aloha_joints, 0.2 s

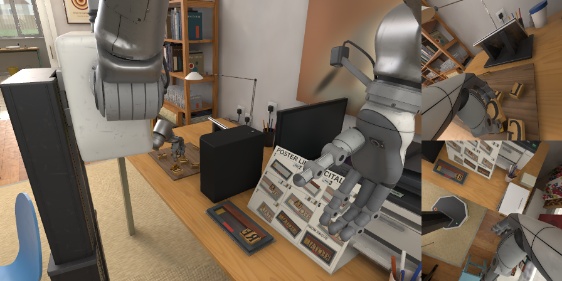R joints -4 145 -36 111 -39 63 163, 278 -502 527, -79 1 -61, 61 0 -79, 104, tips 9 -10 133, 25 112 135, 7 113 135, -11 113 131. L joints -26 51 -22 111 -11 -62 96, 346 534 96, 4 5 -100, -64 -76 -7, 46, tips 13 -19 134, 25 -82 135, 7 -82 135, -11 -47 60. Torso joints 896. Base. Camera 30 -735 750, 34 85 -40, 93 -37 0
[-0.445, 0.889, -0.381, 1.936, -0.188, -1.086, 1.668, 0.45, 0.013, -0.019, 0.134, 0.025, -0.082, 0.135, 0.007, -0.082, 0.135, -0.011, -0.047, 0.060, -0.074, 2.536, -0.629, 1.941, -0.689, 1.100, 2.850, 1.00, 0.009, -0.010, 0.133, 0.025, 0.112, 0.135, 0.007, 0.113, 0.135, -0.011, 0.113, 0.131, 0.896, 0.000, 0.000, 0.000]

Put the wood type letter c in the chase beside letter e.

[-0.472, 0.837, -0.450, 2.017, -0.290, -1.149, 1.678, 0.30, 0.014, -0.032, 0.132, 0.025, -0.075, 0.134, 0.006, -0.076, 0.133, -0.011, -0.046, 0.060, -0.073, 2.536, -0.629, 1.941, -0.689, 1.100, 2.850, 1.00, 0.009, -0.010, 0.133, 0.025, 0.112, 0.135, 0.007, 0.113, 0.135, -0.011, 0.113, 0.131, 0.896, 0.000, 0.000, 0.000]
